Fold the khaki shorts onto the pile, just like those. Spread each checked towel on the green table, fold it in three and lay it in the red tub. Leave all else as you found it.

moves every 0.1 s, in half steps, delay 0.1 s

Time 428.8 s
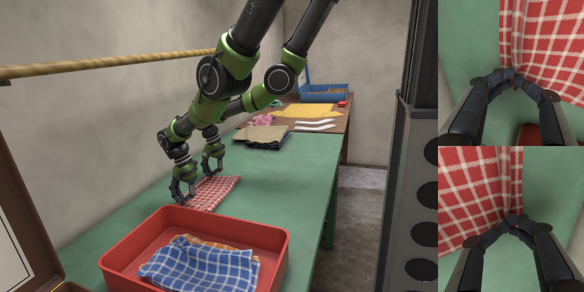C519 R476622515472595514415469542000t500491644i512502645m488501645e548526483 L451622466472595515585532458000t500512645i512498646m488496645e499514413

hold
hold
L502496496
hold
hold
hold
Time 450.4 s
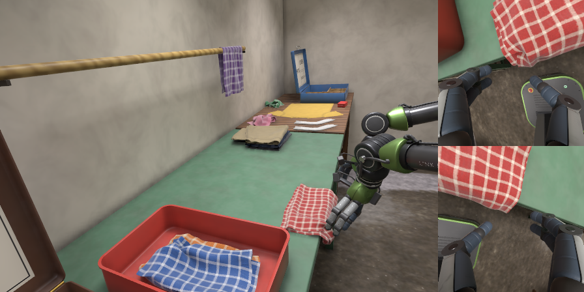C519 R596621459473584546507454588064t500459645i512540647m488540646e688532420 L569621406446584494567547558064t500541645i512460646m488460647e610537320

R511502494534470513500 L510502491490530533500
R512504492532470512500 L510502491490530533500
R512504492532470512500 L512504492490530533500
R512506492533472510500 L512504492490528533500
R512506492535472511500 L514506493490528533500
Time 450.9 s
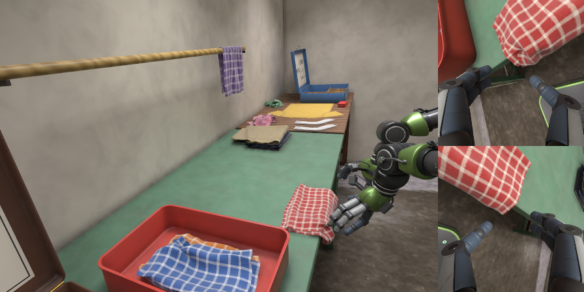C519 R598621459457570557495435576064t500459645i512540647m488540646e696529423 L570621404428570501564565541064t500541645i512460646m488460647e608537318

R512508492533472510500 L511508494490528533500
R512510492533472510500 L511512494490528533500
R510512491533472510500 L512512492490528533500
R511514490533472510500 L514514493491528531500
R511514490530472511500 L514514493489528530500
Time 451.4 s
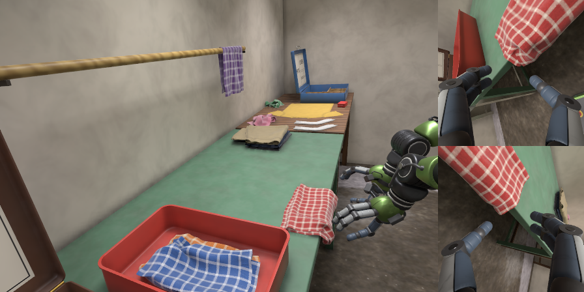C519 R600623457441553561487419557064t500459645i512540647m488540646e700528430 L572623403416552512554581524064t500541645i512460646m488460647e605537318

R509514489528472510500 L511516494490526528500
R509516489528474510500 L511516494490526528500
R509516489528476510500 L511516494492524529500
R507516488526476510500 L511516494492524527500
R507516488526476510500 L511516494490524526500
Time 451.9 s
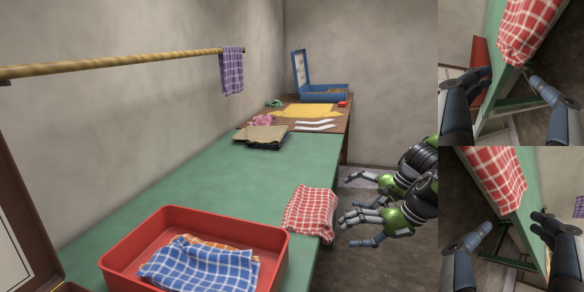C519 R602625455427536558485408537064t500459645i512540647m488540646e699528438 L575625402410536525539592510064t500541645i512460646m488460647e603537320

R507516488525478507500 L511516496491522525500
R507516490525478507500 L511516496492522523500
R506514492523480508500 L511514496493520521500
R506514492521482507500 L509514495493518521500
R506512492519482506500 L508514497494518519500
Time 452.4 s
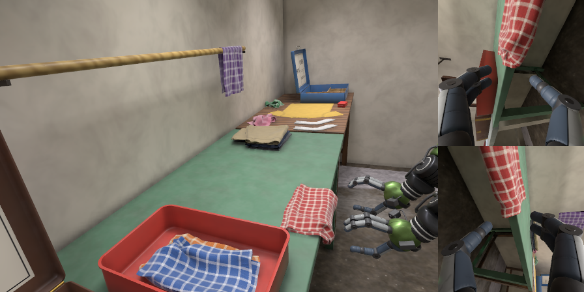C519 R603628453417523551485403519064t500459645i512540647m488540646e694529446 L577628402410523537524597499064t500541645i512460646m488460647e603538324

R506512492517484505500 L508512497495516517500
R503510493515486505500 L507510499495514515500
R502506495511490505500 L505506498
R502502496 L503504499498506505500
hold
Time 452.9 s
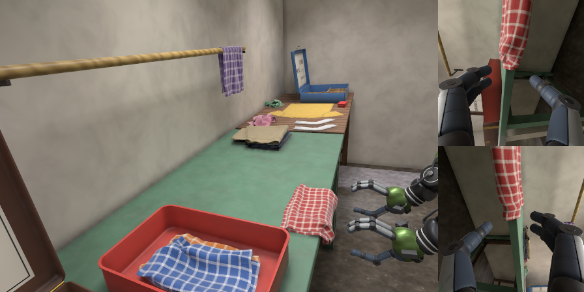C519 R603630452412514545488401507064t500459645i512540647m488540646e688531450 L578630402411514544513599494064t500541645i512460646m488460647e604538328

hold
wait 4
L500500500
R498500499 L498502499
hold
hold
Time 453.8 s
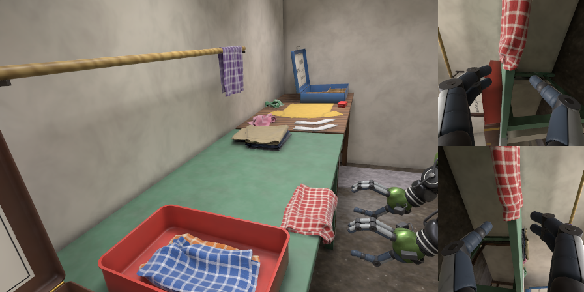C519 R603630452412514545488401506064t500459645i512540647m488540646e688531450 L578630402412514545513599494064t500541645i512460646m488460647e604538328

hold
hold
R493502501 L494502504
R487504505 L487504510
R478508510 L478506514
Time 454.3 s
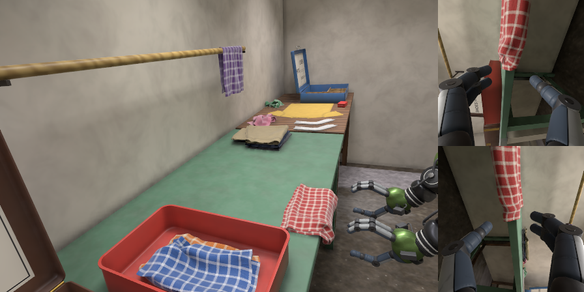C519 R602631452412514545488401506064t500459645i512540647m488540646e689531447 L577631403412514545513599494064t500541645i512460646m488460647e604538328

R474510515 L474506515
R469510517501500498500 L470506518
R466508518 L467504520501498503500
R463506519 L466504522
R462504521 L464502521
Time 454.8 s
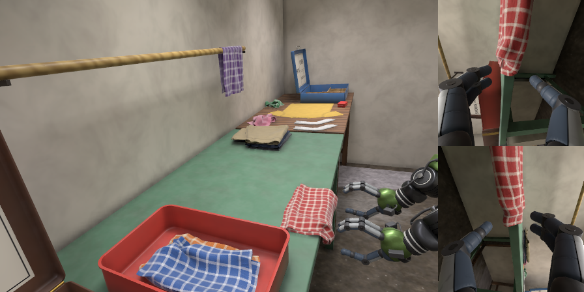C519 R596632455412514545488401506064t500459645i512540647m488540646e687533433 L571632406411513545512599494064t500541645i512460646m488460647e606538332

R462502521 L465502520500500500500
R465502520 L467500520
R471502516 L471500516
R475500513 L475500513
R483500508 L483500508
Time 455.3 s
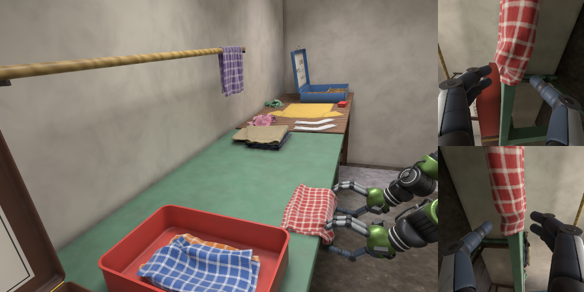C519 R590633459412514545487401506064t500459645i512540647m488540646e682535428 L565632410411513545512599494064t500541645i512460646m488460647e607538335

hold
hold
hold
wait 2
R497498501t500504500i500496500m500496500 L499500502t500496500i500504500m500504500
R495498502t500505500i500495500m500495500 L497500503499500497500t500495500i500505500m500505500
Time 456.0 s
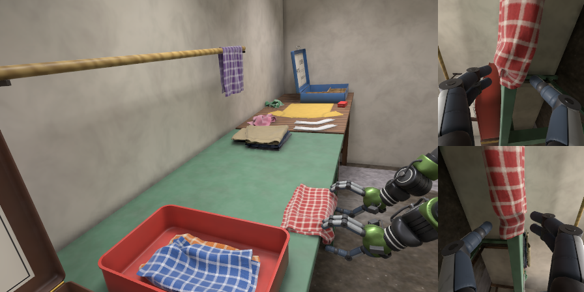C519 R588633460412514545487401506063t500459645i512540647m488540646e681535427 L564632411411513545512599494063t500540645i512460646m488460647e607538336

R492498503t500505500i500495500m500495500 L495500502t500495500i500505500m500505500
R492498503t500505500i500495500m500495500 L493500501t500495500i500505500m500505500
Rt500505500i500495500m500495500 L495498502t500495500i500505500m500505500
R497496501t500505500i500495500m500495500 L497494501t500495500i500505500m500505500
R500492500t500505500i500495500m500495500 L500492500t500496500i500505500m500505500
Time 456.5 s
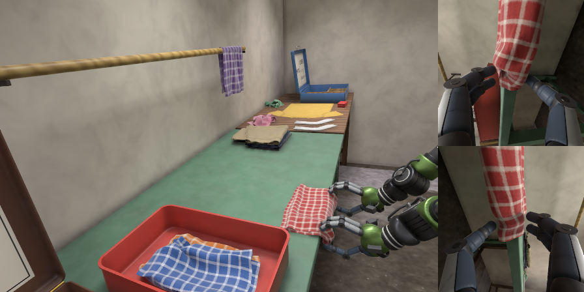C519 R587633460412514545487401506048t500467646i512532647m488532646e680535427 L562632411412515544513599494047t500532645i512468646m488468647e607538335

R501492498t500505500i500495500m500495500 L501492498t500496500i500505500m500505500
R501492498t500505500i500495500m500495500 L501492498t500496500i500505500m500505500
R501492498t500505500i500495500m500495500 L501492498t500496500i500505500m500505500
R501490498t500505500i500495500m500495500 L501492498t500496500i500505500m500505500
R501490498t500505500i500495500m500495500 L500492500t500496500i500505500m500505500
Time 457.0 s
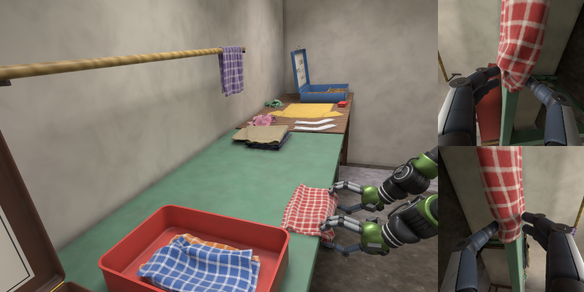C519 R587631460412514545487401506033t500475646i512525647m488525646e682535427 L563631411412515544513599493034t500527645i512475646m488475647e606538333

R501492498t500505500i500495500m500495500 L500492500t500496500i500505500m500505500
R502492501t500505500i500495500m500495500 L500492500t500496500i500505500m500505500
R500492500t500505500i500495500m500495500 L500492500t500496500i500505500m500505500
R500490500t500505500i500495500m500495500 L500492500t500496500i500505500m500505500
R500490500t500505500i500495500m500495500 L501492498t500496500i500505500m500505500
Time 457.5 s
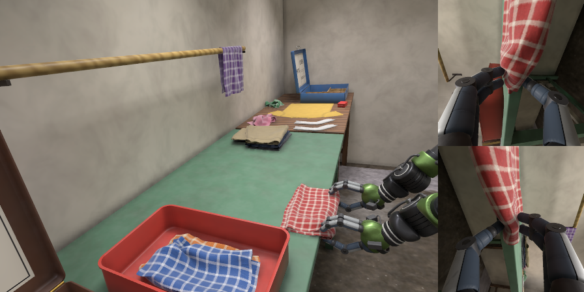C519 R587630460412514545487401506018t500482646i512517647m488518646e683534426 L562629411412515545513599494021t500521645i512483646m488482647e606538332

R500492500t500505500i500494500m500495500 L501492498t500496500i500505500m500505500
R500492500t500505500i500494500m500495500 L501492498t500496500i500505500m500505500
R501492498t500505500i500494500m500495500 L500492500t500496500i500505500m500505500
R501490498t500505500i500494500m500495500 L500492500t500496500i500505500m500505500
R501492498t500505500i500494500m500495500 L500492500t500496500i500505500m500505500
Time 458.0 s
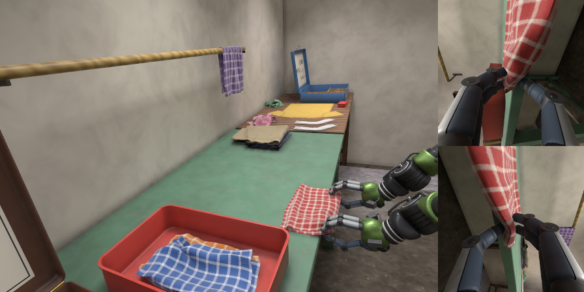C519 R587628460412514545487401506004t500489646i512509647m488511647e685534426 L562628411412515545513599494009t500515645i512489647m488489647e606538330

Rt500506500i500494500m500495500 Lt500495500i500505500m500506500
R500496500t500507499i500493499m500494499 Lt500495500i500506500m500506500
Rt500502499i500491499m500493499 Lt500494500i500506500m500506500
Ri500495498m500492499 Lt500498499i500508499m500507499
Rm500491499 Lt500492497i500508497m500507497
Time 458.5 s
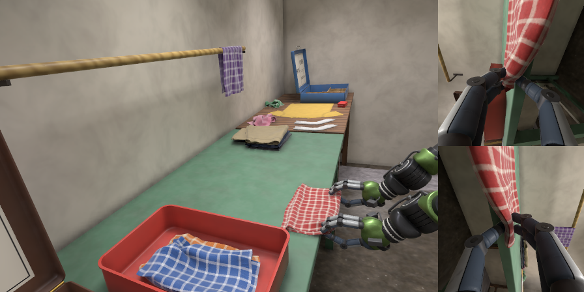C519 R587627460412514545487401506003t500488647i512507649m488508648e686533426 L563627411412515545513599494003t500513647i512492649m488494648e606538329

Rt500510496i500491496m500493497 Lt500480490i500517491m500516492
Rt500522489i500482491m500485491 Lt500469483i500524486m500523487
Rt500532481i500474486m500477486 Lt500467480i500527484m500526485
Rt500535478i500471483m500474484
Rm500474485
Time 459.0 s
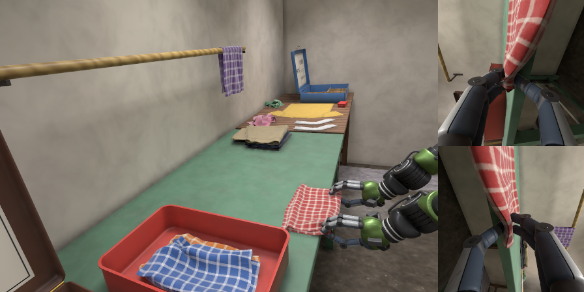C519 R587627460412514545487401506001t500489647i512506648m488507647e685533426 L562627411412514545513599494000t500510645i512494648m488496647e606538330

hold
hold
R500490500499500497500 L499492497498500499500
R499480502497500497500 L499482497497502497500
R498470504496502494500 L496474498496500494500
R497466503496500494500 L496468498496500494500
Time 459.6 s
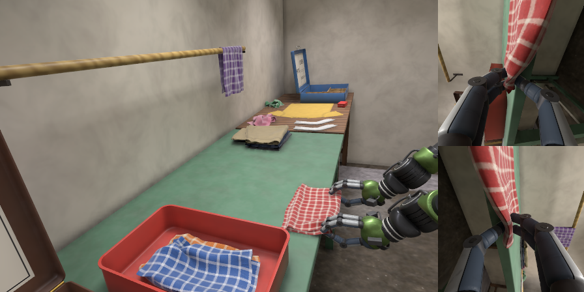C519 R587626460412516545486401507001t500489647i512506648m488507647e688533425 L562626411412516545514599493000t500510645i512495647m488496647e606538326

R497464503495500491500 L496464500494500493500
R497462503495498491500 L494462499494500493500
R494458504495500491500 L492458503495502491500
R491458505496500494500 L490458502497500492500
R487456505496500494500 L487456505497500492500
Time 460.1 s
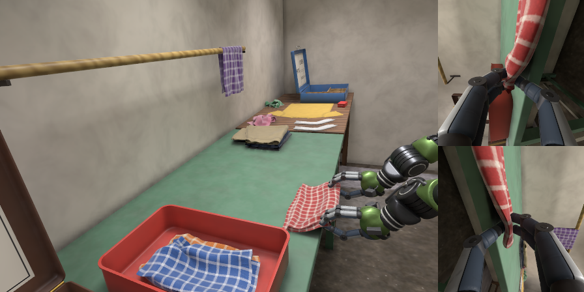C519 R586619461413522545481402510001t500489647i512506648m488507647e693530422 L561619411413522544519598490000t500510645i512495647m488496647e607537319

R486456507496498494500 L484456506496500494500
R481452509496498494500 L481454509496500494500
R477452512496500494500 L478452510496500494500
R475452513497500492500 L475452513496500494500
R474452515497500492500 L472450514496500494500
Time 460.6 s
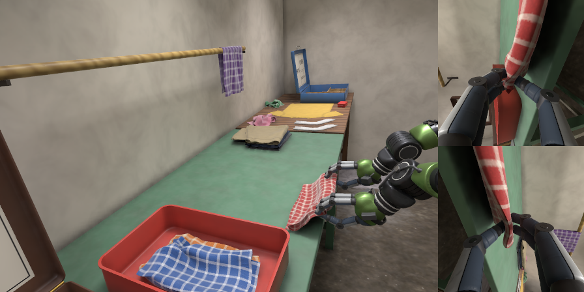C519 R583610463414527544476404513001t500489647i512506648m488507647e695529420 L558610413414527544524596487000t500510645i512495647m488496647e608536315

R471452516497500492500 L469450515498500495500
R470452518496500494500 L468452514498500495500
R468452519498500495500 L465452515498498495500
R466452518498498495500 L464452517498498495500
R463452519498498495500 L461452518498498495500
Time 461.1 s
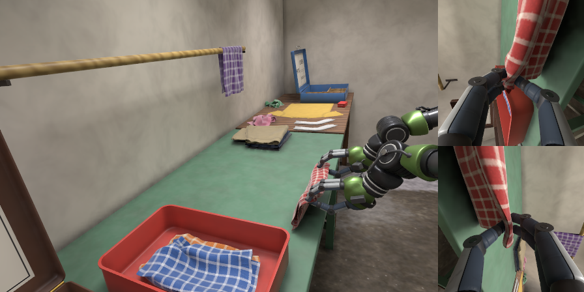C519 R577601466415532543472405515001t500489647i512506648m488507647e693530419 L551601416415532543528595485000t500510645i512495647m488496647e610536316

R461452520498498495500 L461454518496498494500
R459454519498498495500 L461454518
R459454519498498495500 L462454516498498495500
R459454519497498497500 L466456513498496495500
R459454519497496497500 L470454513498494495500
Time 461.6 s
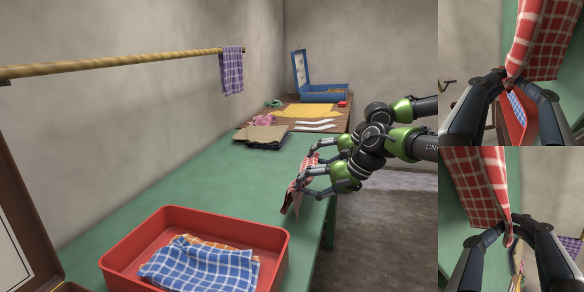C519 R569592470416536541468407516001t500489647i512506648m488507647e687532420 L544592419416536541532593484000t500510645i512495647m488496647e611537320

R459454519497492497500 L475454511497490497500
R459454519497488497500 L477454507499488497500
R457454518499486497500 L479454508499486497500
R458454516499484497500 L480454506499484497500
R456456515501484498500 L482456505499484497500
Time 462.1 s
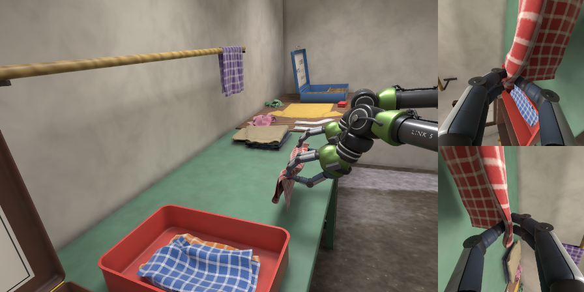C519 R560583474414538535465408515001t500489647i512506648m488507647e679535421 L539583421415538535536592485000t500510645i512495647m488496647e610538324

R459458514499484497500 L483458503498484499500
R457460514499486497500 L488460501498486499500
R457460514499486497500 L491462500498484499500
R458464512501484498500 L495464502499482497500m500525485
R458466512501480498500 L497468501501480498500
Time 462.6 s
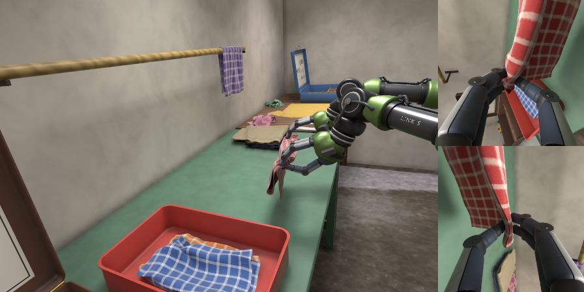C519 R552575476412540526462408512001t500489647i512506648m488507647e670537425 L535575422412540526538592488000t500510645i512495647m488496647e608538330

R458468512500478500500 L499470502500478500500
R458470512500476500500 L501472503500476500500
R458474510500476500500 L501472503500476500500
R457476507500476500500 L501474503500476500500
R458476506500478500500 L501476503500478500500
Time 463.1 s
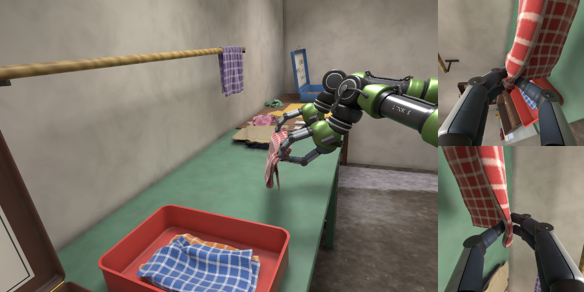C519 R543569478409540512460408506001t500489647i512506648m488507647e660538430 L535570423409540512540591494000t500510645i512495647m488496647e606538336

R458476506500478500500 L503478503500478500500
R461478505500480500500 L504480502500480500500
R463480503500480500500 L504482502500480500500
R466484502500482500500 L502484501500482500500
R466484502502482501500 L502484501500482500500
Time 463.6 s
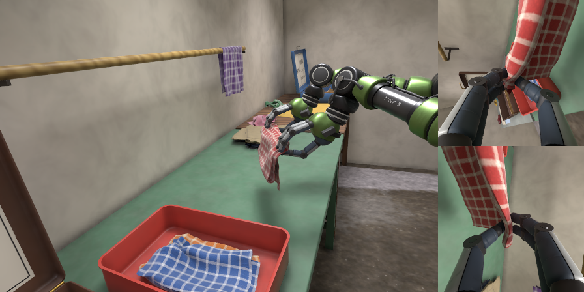C519 R535566479409540499460409500001t500489647i512506648m488507647e651538435 L535566423409541499541591500000t500510645i512495647m488496647e604538342

R469486501500484500500 L501486503500484500500
R472486503500486500500 L504488502500486500500
R482490501
R491494500
hold
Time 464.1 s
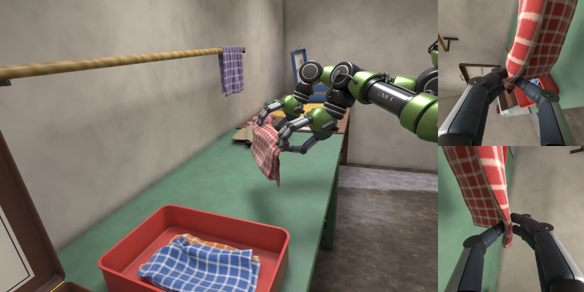C519 R529563480409540490460409496000t500489647i512506648m488507647e645537439 L535564424409541490540591504000t500509645i512495647m488496647e603537346

hold
hold
R501498498
hold
hold
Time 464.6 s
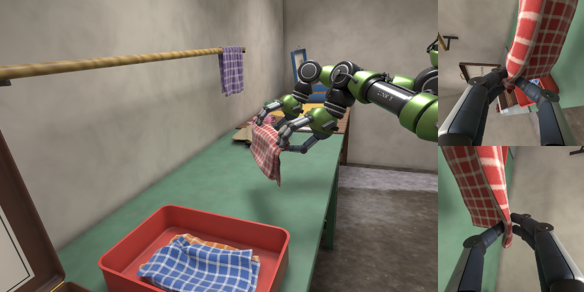C519 R529563480409540490460409496000t500489647i512506648m488507647e645537439 L535564423409541490540591504000t500509645i512495647m488496647e603537346

L502498496
L502498496
hold
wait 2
B501499503
B504495511
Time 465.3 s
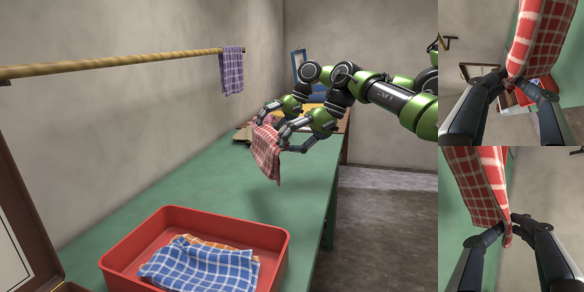C519 R528563480409540490460409496000t500489647i512506648m488507647e645537439 L535563423409541490540591504000t500509645i512495647m488496647e603537346

B508491521
B512487531
B516483540
B519479549
B523476557
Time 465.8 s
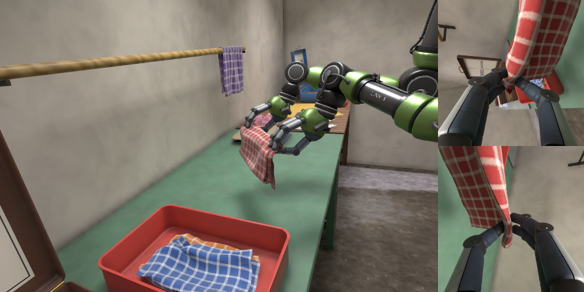C519 R513563473411540479461409491000t500489647i512506648m488507647e633537448 L527563418411541479540591509000t500509645i512495647m488496647e604537350

B526474564
B528472570
Ri500471484 B530470575
B531468579
B533468581
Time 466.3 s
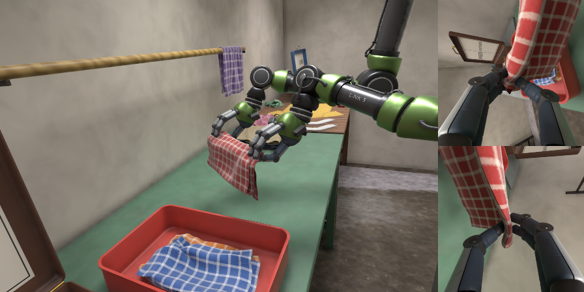C519 R484563455420540456464409481000t500489647i512506648m488507647e607537461 L512563405420541456536591519000t500509645i512495647m488496647e603537359

B533467582
B534467582
B533467582
B532469579
B529470575
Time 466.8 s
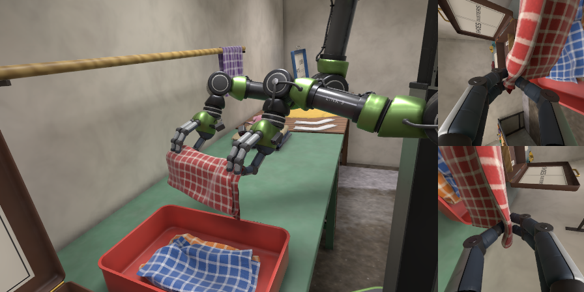C519 R458563425436540434471409471000t500489647i512506648m488507647e573537467 L499564386436541435529591529000t500509645i512495647m488496647e600537369

B528472570
B525474564
B522477556
B519480548
B516483540
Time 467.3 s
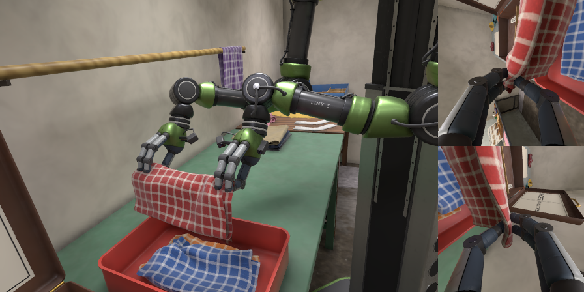C519 R445563398453540422478409466000t500489647i512506648m488507647e548537465 L494564369452541422521591534000t500509645i512495647m488496647e597537375

B512487531
B508492521
B504496511
hold
hold
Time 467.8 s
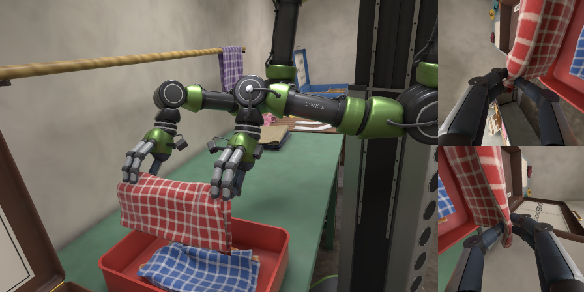C519 R442563389458541419481409464000t500489647i512506648m488507647e541537463 L493564363458541419519591536000t500509645i512495647m488496647e595537377

hold
hold
hold
R500500500
hold
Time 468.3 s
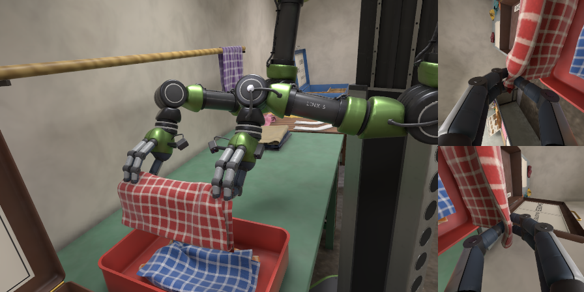C519 R442563389458540419481409464000t500489647i512506648m488507647e541537463 L493564363458541419519591536000t500509645i512495647m488496647e595537377

hold
hold
hold
hold
hold
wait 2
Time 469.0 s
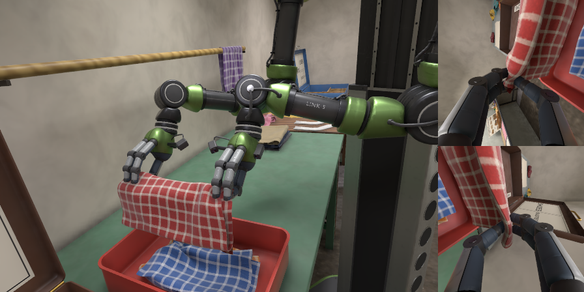C519 R443563389458540419481409464000t500489647i512506648m488507647e541537463 L493564363458541419519591536000t500509645i512495647m488496647e595537377

hold
R502504496503500499500 L502504496503500499500
R501510492505500498500 L501512492505500498500
R499518487508500497500 L501518487508498497500
R498522484511498496500 L500522485509498495500
R499526482511498494500 L501526483511498494500
R499528482513498495500 L499528482512498492500
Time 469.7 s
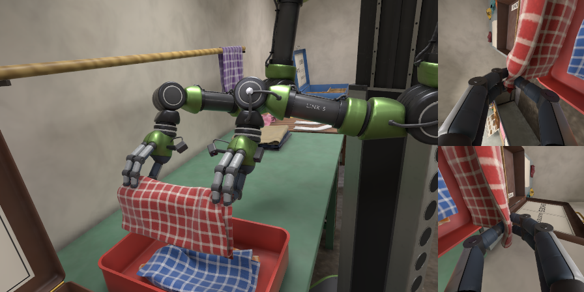C519 R442567387459545420479411460000t500489647i512506648m488507647e538536462 L493566362459544420520590540000t500509645i512495647m488496647e595537376

R497532481514498493500 L498532484514498493500
R498536484516498494500 L498534484514498493500
R498538486517500492500 L499538487516498494500
R497540488517500492500 L499540488517500492500
R498544490517500492500 L498544490517500492500
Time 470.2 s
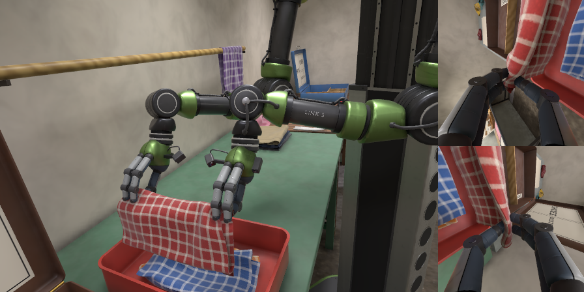C519 R442574384463554425476416452000t500489647i512506648m488507647e534535458 L492574359463554424524584548000t500509645i512495647m488496647e593537376

R498546490517500492500 L498546490517500492500
R499548493517500492500 L498548490517500492500
R498546495517500492500 L499548493517500490500
R501546498517500492500 L502548496517500492500
R503546503517500492500 L505548502517500492500
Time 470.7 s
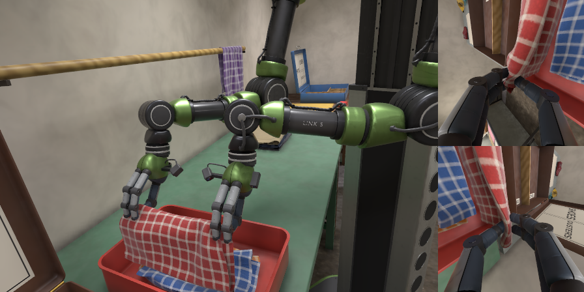C519 R441584382466564431471423443000t500489647i512506648m488506647e529534454 L491583357466564431529577557000t500509645i512495647m488496647e591537375

R509546510514500493500 L509546510514500493500
R512544518514500493500 L512544518514500493500
R514542524513500495500 L515542524511500494500
R515540526513500495500 L516540527511500494500
R516538529511500494500 L516540527511500494500
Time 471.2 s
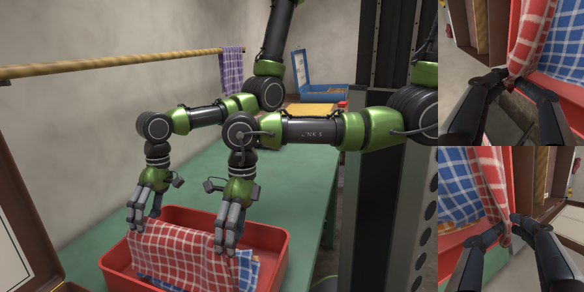C519 R442593385469572438468431436000t500489647i512505648m488506647e528533453 L493593360469572438532570564000t500509645i512495647m488496647e591537375

R515538526511500494500 L515538526511500494500
R515534526511500496500 L515536526511500494500
R515532526511500496500 L515532526511500496500
R515530526509500495500 L515530524511500496500
R515528526509500495500 L515528524511500496500
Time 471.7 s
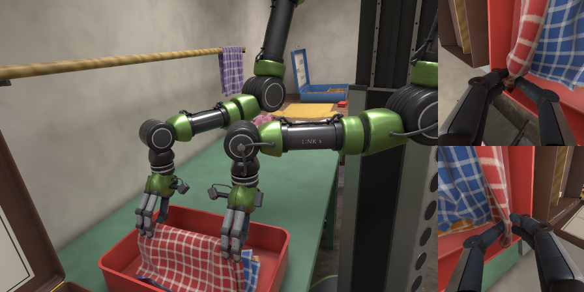C519 R445600390472577443465437431000t500489647i512505648m488506647e528533454 L495600365472577443534564569000t500509645i512495647m488496647e591537375

R514526524508500497500 L514526522509500495500
R512522523508500497500 L513522521508500497500
R511520520508500497500 L513520521506500496500
R510516517 L512516518506500496500
R508510512505500498500 L510512513
